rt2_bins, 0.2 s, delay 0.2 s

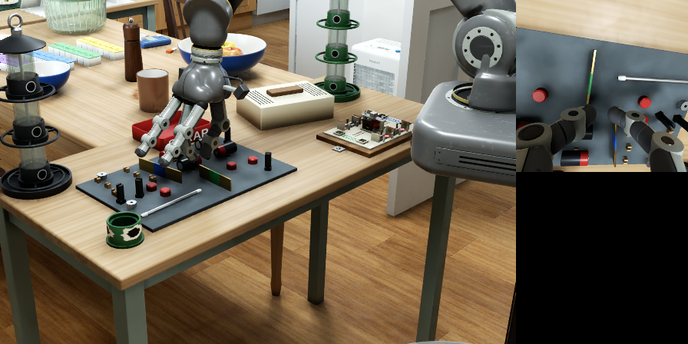R 581 89 837, 5 12 -99, 31 94 13, 13, tips 0 -19 176, 30 123 159, 0 17 178, -30 125 157. Base. Camera -20 1280 1403, 34 -84 -42, -93 -37 1

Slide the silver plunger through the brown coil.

0 164 143 129 129 123 192 232 128 128 128 128 127 129 128 128 128 128 128 128 128 128 128
